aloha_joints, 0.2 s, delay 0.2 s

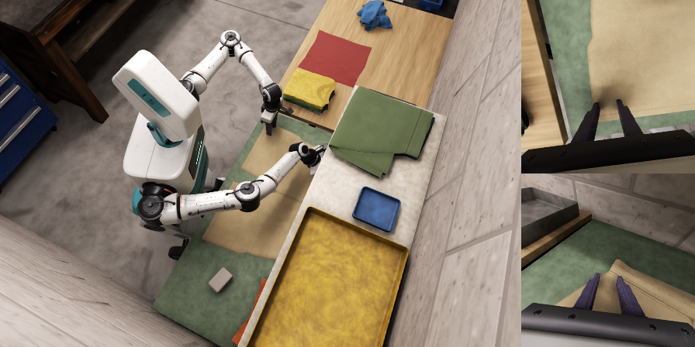R joints 87 -13 -107 47 -130 57 -101, 705 92 19, 75 1 -66, 2 -100 0, 40. L joints 96 67 -99 119 -89 86 -147, 387 295 15, 0 0 -100, -32 -95 0, 40. Torso joints 238. Base. Camera 447 -559 1298, -6 43 -90, 99 11 -1
[1.680, 1.172, -1.733, 2.082, -1.562, 1.497, -2.562, 0.31, 1.516, -0.232, -1.875, 0.813, -2.266, 0.996, -1.761, 0.31, 0.238, 0.000, 0.000, 0.000]

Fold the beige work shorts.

[1.675, 1.175, -1.736, 2.085, -1.569, 1.490, -2.561, 0.27, 1.507, -0.236, -1.874, 0.795, -2.255, 0.987, -1.776, 0.27, 0.238, 0.000, 0.000, 0.000]
